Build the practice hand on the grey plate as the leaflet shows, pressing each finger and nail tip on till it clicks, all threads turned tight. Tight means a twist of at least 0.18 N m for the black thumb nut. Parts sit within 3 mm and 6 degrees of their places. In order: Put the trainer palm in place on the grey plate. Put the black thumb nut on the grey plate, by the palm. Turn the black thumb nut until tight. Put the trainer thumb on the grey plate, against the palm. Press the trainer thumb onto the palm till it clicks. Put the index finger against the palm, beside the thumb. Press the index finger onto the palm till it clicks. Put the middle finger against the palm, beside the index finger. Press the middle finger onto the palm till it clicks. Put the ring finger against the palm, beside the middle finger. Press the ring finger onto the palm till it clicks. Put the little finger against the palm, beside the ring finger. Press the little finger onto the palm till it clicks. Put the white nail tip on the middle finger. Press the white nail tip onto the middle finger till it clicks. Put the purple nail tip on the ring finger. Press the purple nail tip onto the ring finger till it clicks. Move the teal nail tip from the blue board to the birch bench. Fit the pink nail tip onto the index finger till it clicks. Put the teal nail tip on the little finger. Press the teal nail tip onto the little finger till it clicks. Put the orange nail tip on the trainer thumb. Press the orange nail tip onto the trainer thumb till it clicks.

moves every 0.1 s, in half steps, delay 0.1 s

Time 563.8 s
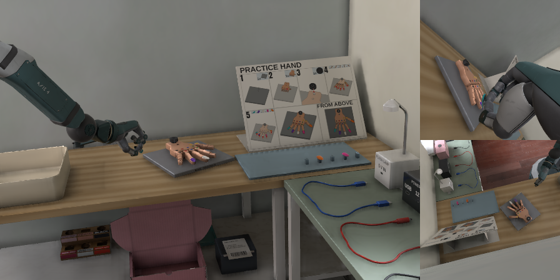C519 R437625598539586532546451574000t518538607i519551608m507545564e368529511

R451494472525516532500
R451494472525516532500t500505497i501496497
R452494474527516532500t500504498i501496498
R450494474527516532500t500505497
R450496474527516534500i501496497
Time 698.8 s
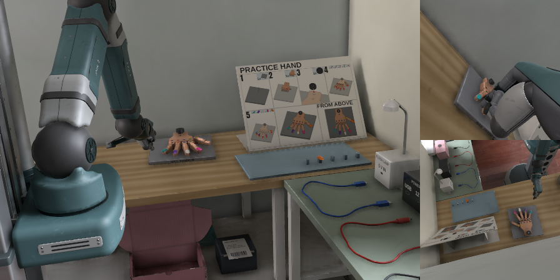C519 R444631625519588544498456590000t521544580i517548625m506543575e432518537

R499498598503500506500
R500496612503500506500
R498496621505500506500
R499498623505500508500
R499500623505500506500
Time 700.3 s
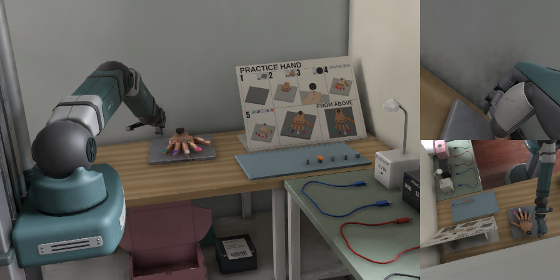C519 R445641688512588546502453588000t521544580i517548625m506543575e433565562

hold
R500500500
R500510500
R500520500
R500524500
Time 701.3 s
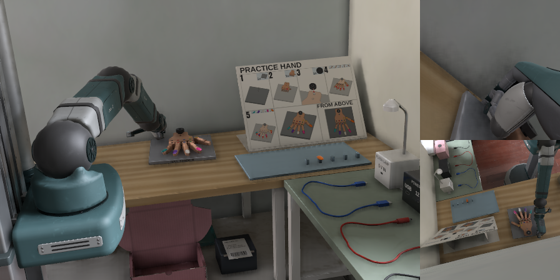C519 R445646688512587547502452588000t521544580i517551626m506543575e433568562

R509502485500502500500i501496499
R514502479
R518502472500502498500
R519502470
R519504470498502498500i501486496
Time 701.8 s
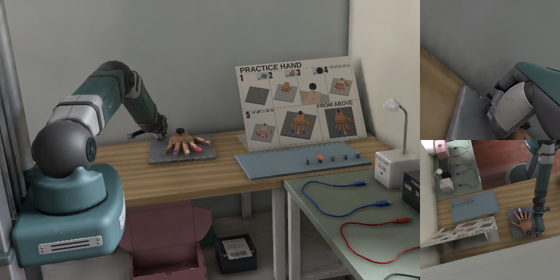C519 R447645684513587548502451587000t521544580i516559627m506543575e434563561

R518510472i501486496
R511512483i501488496
R507514487496500498500i502488496
R505512492i502487496
R503514494i502487496
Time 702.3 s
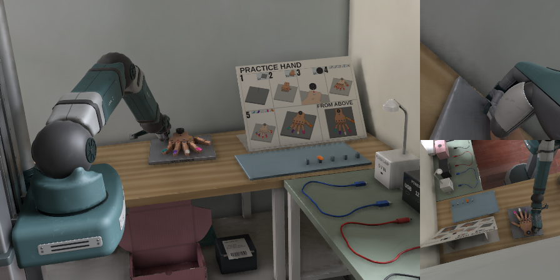C519 R450644680515587548502452587000t521544580i516553626m506543575e435559560

Ri502486495
Ri503484494
Ri503484494
R496514502i503484493
R491516511
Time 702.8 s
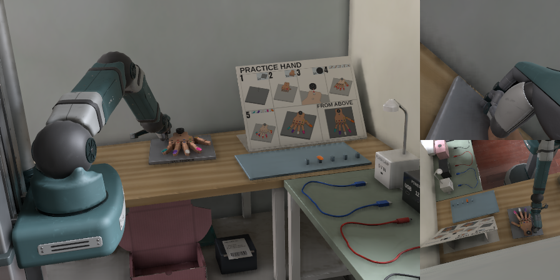C519 R450644680515587548502451587000t521544580i519546624m506543575e435559560

R487512515498498502500
R489506513i502492496
R491488509i501495498
R494462505i500498499
R499436494i499502501
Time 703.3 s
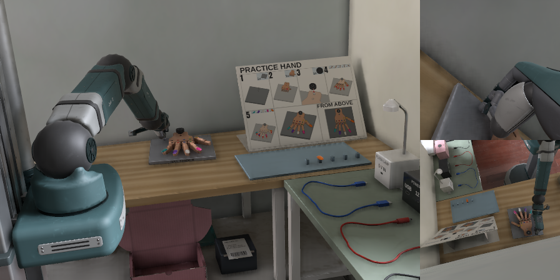C519 R448641683514587547502452588000t521544580i519539621m506543575e434559560

R500428482500500500500i499505502
R503450484i499508503
R501478494i499507503
hold
R500500500
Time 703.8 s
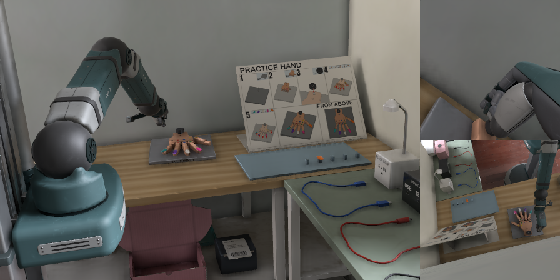C519 R448631681514587547502452588000t521544580i517548625m506543575e434550557

R500498498
R509494487498502502500
R520490474499506508500
R534484457497512512500
R545478444495516514500
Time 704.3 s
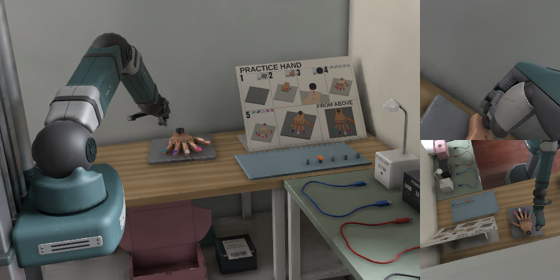C519 R452629676512588546508453588000t521544580i517548625m506543575e436545555

R551474435493516517500
R550474433493518517500
R547478440493516515500
R540482448493514513500
R525488468
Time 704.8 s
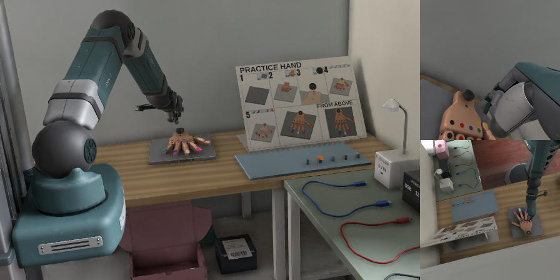C519 R463623660506591540526460588000t521544580i517548625m506543575e440531546

R513494485498504502500
hold
hold
hold
Rt500500505i499506502
Rt499495524i498523504
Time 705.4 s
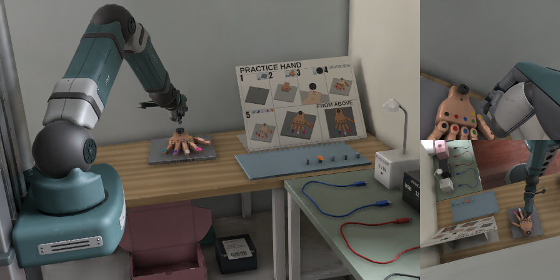C519 R465622659505592539528461588000t521544581i517548625m506543575e440530545

Rt496473541i497543502
R500500500t495449536i499546499
Rt496452519i500539495
Rt498468502
Rt499486498
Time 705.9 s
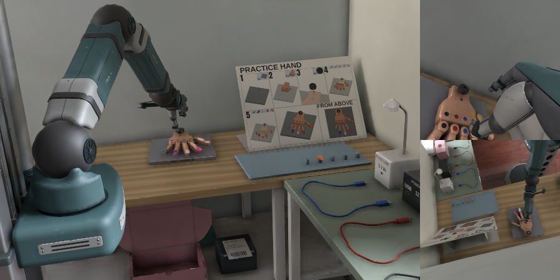C519 R465622659506592539528461588059t516497625i515598626m506543575e440530545

hold
hold
hold
R515500487501506506500t500503501i499497500
R534502471499512510500t500512502i499488501
R552502455499518514500t500511501i500489500
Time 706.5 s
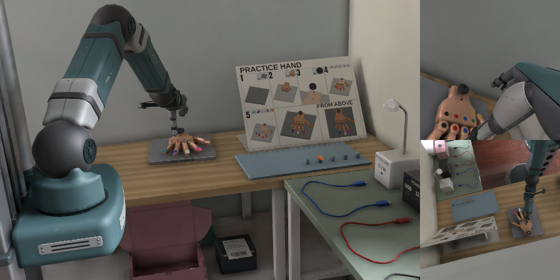C519 R467623657504592539532462587067t515489623i515599626m506543575e442529544

R565504444498524518500t500512500
R580504433498530522500t500509496i500493490
R590504426498534524500t500510490i500489482
R594504422498534524500t501512483i501490484
R596504421498536524500t501509486i502491491
